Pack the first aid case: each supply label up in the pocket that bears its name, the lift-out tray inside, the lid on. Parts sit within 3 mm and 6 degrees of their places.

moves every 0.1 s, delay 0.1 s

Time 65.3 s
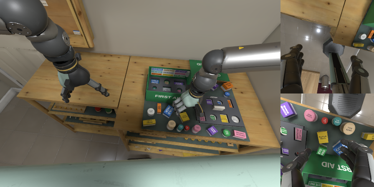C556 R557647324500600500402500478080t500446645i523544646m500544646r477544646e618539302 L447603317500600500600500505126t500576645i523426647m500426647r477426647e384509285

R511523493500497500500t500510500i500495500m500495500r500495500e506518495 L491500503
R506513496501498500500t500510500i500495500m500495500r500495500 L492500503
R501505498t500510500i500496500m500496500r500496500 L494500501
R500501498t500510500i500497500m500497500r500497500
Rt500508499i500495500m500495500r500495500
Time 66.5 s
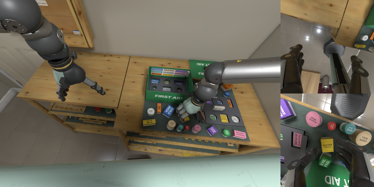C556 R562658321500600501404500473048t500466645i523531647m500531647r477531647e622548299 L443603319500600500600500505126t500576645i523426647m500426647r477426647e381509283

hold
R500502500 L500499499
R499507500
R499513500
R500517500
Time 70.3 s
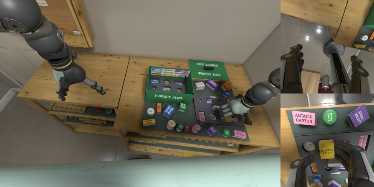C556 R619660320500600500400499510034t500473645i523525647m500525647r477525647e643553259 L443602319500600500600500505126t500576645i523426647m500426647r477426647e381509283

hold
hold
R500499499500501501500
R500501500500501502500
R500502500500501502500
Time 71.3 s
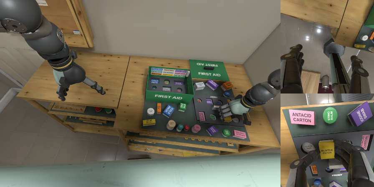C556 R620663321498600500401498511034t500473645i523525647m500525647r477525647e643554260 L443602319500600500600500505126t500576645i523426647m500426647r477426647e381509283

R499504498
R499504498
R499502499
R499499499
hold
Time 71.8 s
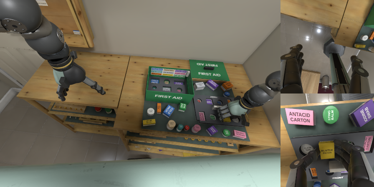C556 R620665321498600500401498511034t500473644i523525647m500525647r477525647e642554261 L443602319500600500600500505126t500576645i523426647m500426647r477426647e381509283

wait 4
Rt500516495i500491497m500491497r500491497
R499500500t500507498i500496499m500496499r500496499
Rt500499500i500501500m500501500r500501500
R499499499
R500498499t500499500i500501500m500501500r500501500
R500498499
Rt500498500i500502500m500502500r500502500
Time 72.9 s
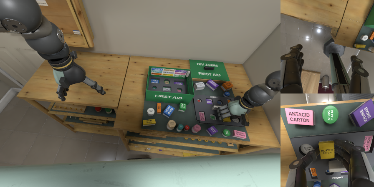C556 R620665321498600500401498511038t500471645i523527647m500527647r477527647e642554261 L443602319500600500600500505126t500576645i523426647m500426647r477426647e381509283

R499497499t500495500i500505500m500505500r500505500
R499493499t500494500
R499489499t500497500
R499485498
R499483498500499500500
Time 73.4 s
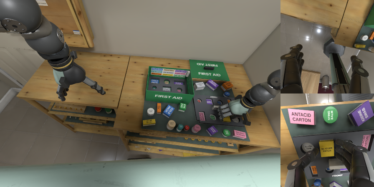C556 R620662321498600500401498511047t500466645i523531647m500531647r477531647e643554259 L443602319500600500600500505126t500576645i523426647m500426647r477426647e381509283

R497487494500494500500
R496494488500489499500
R494497482501482499500
R492498476501476500500
R491499471501471500500
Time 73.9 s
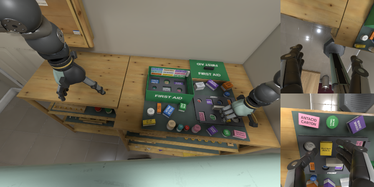C556 R619657317498600500400498499048t500466645i523532647m500532647r477532647e644554253 L443602319500600500600500505126t500576645i523426647m500426647r477426647e381509283

R491500470500470499500
R492500473500473499500
R493500478501477500500
R495501484501484500500
R496502490500491500500
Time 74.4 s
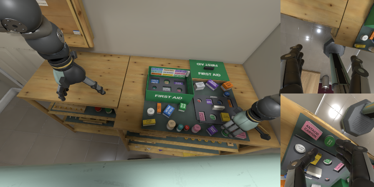C556 R614658302499600501416500446048t500466645i523532647m500532647r477532647e645555241 L443602319500600500600500505126t500576645i523426647m500426647r477426647e381509284

R497502495500496500500
hold
hold
hold
R500502499500500500500t500501500i500498500m500498500r500498500
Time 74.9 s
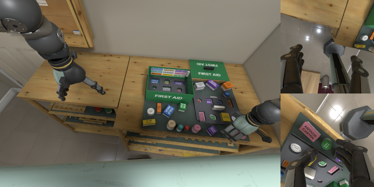C556 R613659299499600502421500439048t500466645i523532647m500532647r477532647e645555239 L443602319500600500600500505126t500576645i523426647m500426647r477426647e381509283

R501506499t500502500
R501512499t500509498i500495499m500495499r500495499
R500516499t500501500i500499500m500499500r500499500
R499514499t500500501
R499509499
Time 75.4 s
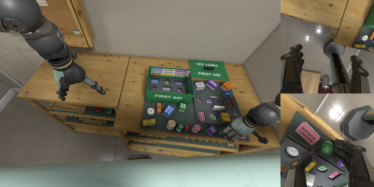C556 R614665299499600501421500439041t500470644i523529646m500529646r477529646e645555242 L443602319500600500600500505126t500576645i523426647m500426647r477426647e381509283

hold
hold
R499499499
hold
Rt500502500i500498500m500498500r500498500
Rt500506500i500495500m500495500r500495500
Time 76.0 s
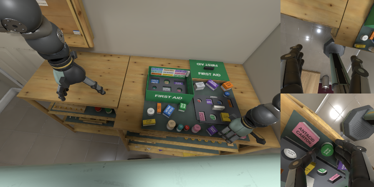C556 R614667300499600501421500438043t500469645i523529647m500529647r477529647e645555243 L443602319500600500600500505126t500576645i523426647m500426647r477426647e381509283

Ri500495500m500495500r500495500
Rt500506500i500495500m500495500r500495500
Rt500505500i500495500m500495500r500495500
Rt500507498i500497499m500497499r500497499
Rt500513495i500495498m500493498r500495498
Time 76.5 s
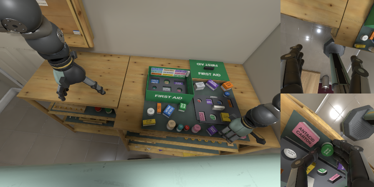C556 R614667300499600501421500439033t500474646i523522647m500525647r477522647e645555243 L443602319500600500600500505126t500576645i523426647m500426647r477426647e381509283

Rt500519492i500493497m500489496r500493497
R499498499t500516494i500494498m500487496r500494498
R499493499t500515495i500495499m500483495r500495499
R499486499t500513496m500479495r500496500
R499481501i500497500m500478494r500496499
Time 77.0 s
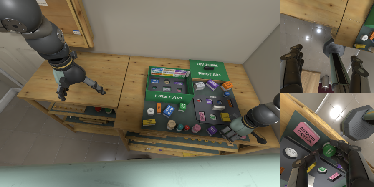C556 R614665299499600502421500439030t500481643i523515644m500529647r477516644e645555242 L443602319500600500600500505126t500576645i523426647m500426647r477426647e381509283

R497480505500502500500r500496499
R492486517500506500500t500513496i500499500m500483496r500497499
R486494530500509499500t500511497i500501501m500485497r500498500
R483499539499512499500t500510497m500486497r500499500
R481501543499513500500t500507498i500502500m500487497r500501500e491495554 Le500501501
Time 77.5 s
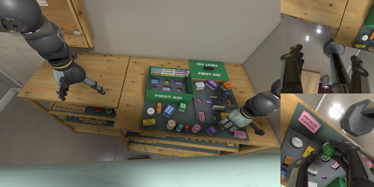C556 R610658310499600501415500447031t500480644i523514645m500528648r477515645e644554249 L443602319500600500600500505126t500576645i523426647m500426647r477426647e381509284

R485504533500510500500t500505498i500502500m500488497r500501500
R491504520501506500500t500503500i500504501m500489498r500502501
R495504506501503500500t500502500r500503501
Rm500487497
Rt500503499m500491498
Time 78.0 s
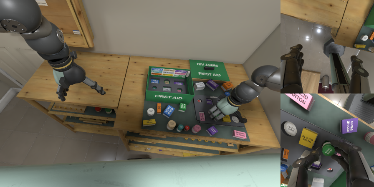C556 R604660322499600501409500459032t500478645i523518646m500528648r477517645e641553266 L443603318500600500600500505126t500576645i523426647m500426647r477426647e381510283

Rt500503499i500501500
Rt500503499r500501500
R500500500m500490497
R501501500499500501500t500505498
R501503499t500507498i500499500m500490497r500499500
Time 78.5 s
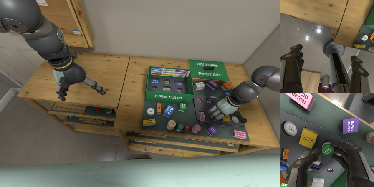C556 R605661322499600501409500459032t500476645i523519646m500526647r477519646e641553267 L443603319500600500600500505126t500576645i523426647m500426647r477426647e381510283

R500504499t500510497i500498499m500489497r500497499
R500505499t500511496i500497499m500488497
R500504499
R500504499t500510497
R499504499r500499500
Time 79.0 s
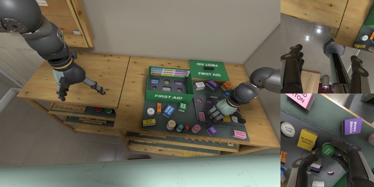C556 R605663322498600500409499459031t500478645i523517645m500526647r477517645e640554268 L443602319500600500600500505126t500576645i523426647m500426647r477426647e381510283

R499505499
hold
R499499499t500507498m500489497
Rr500501500
Rm500487497
R500499499
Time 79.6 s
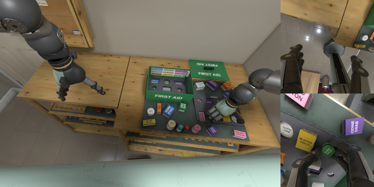C556 R605665322498600501409499459031t500478645i523516645m500527647r477516645e640554269 L443602319500600500600500505126t500576645i523426647m500426647r477426647e381510283

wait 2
Rt500506498m500489497
R499500499t500503499m500495499
Rt500499500m500501500
R499499499i500501500r500501500
Rt500499500i500502500m500501500
R500498499t500499500m500501500r500502500
Rt500498500i500503500m500502500r500503500
R499497499t500493500i500508501m500506500r500508501
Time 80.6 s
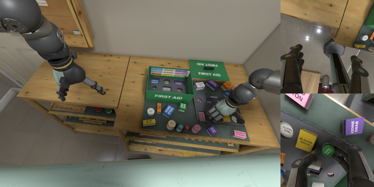C556 R605665322499600501409499459035t500476645i523518645m500528647r477518645e640554268 L443602319500600500600500505126t500576645i523426647m500426647r477426647e381510283

R499492499t500493500i500510501r500510501
R499485499i500509501m500503500
R498478498500499500500m500499500r500505501
R494473497500497500500m500498500r500503501
R484479494500490500500m500497500
